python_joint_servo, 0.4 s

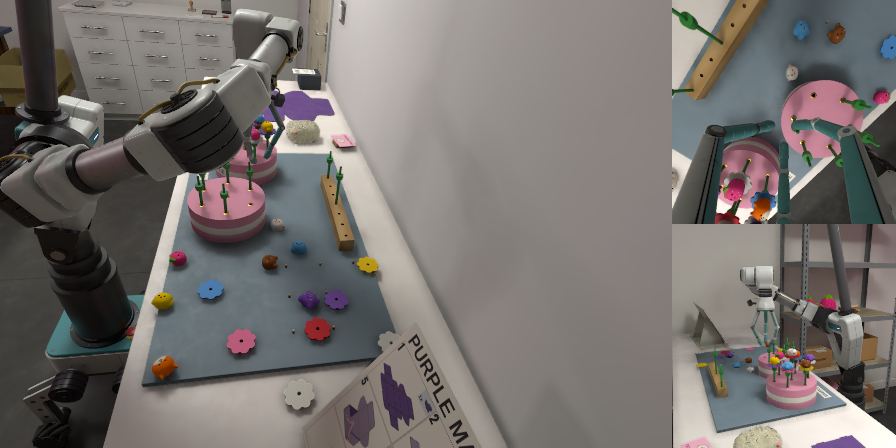R joints 134 22 -92 91 -63 99 61, 502 23 183, 0 0 -100, -98 -17 0, 32, tips 0 -22 200, 20 11 200, -20 11 200. Torso joints 166. Base. Camera 505 -844 652, 20 76 -62, 98 -17 11
arm.servo_j([2.333, 0.384, -1.600, 1.593, -1.099, 1.720, 1.062])
arm.gripper.move(0.032)
arm.move_thumb(0.000, -0.022, 0.200)
arm.move_index(0.020, 0.011, 0.200)
arm.move_middle(-0.020, 0.011, 0.200)
torso.move(0.166)
base.move(0.000, 0.000, 0.000)

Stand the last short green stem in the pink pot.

arm.servo_j([2.280, 0.195, -1.642, 1.204, -1.166, 1.746, 0.854])
arm.move_middle(-0.019, 0.011, 0.200)
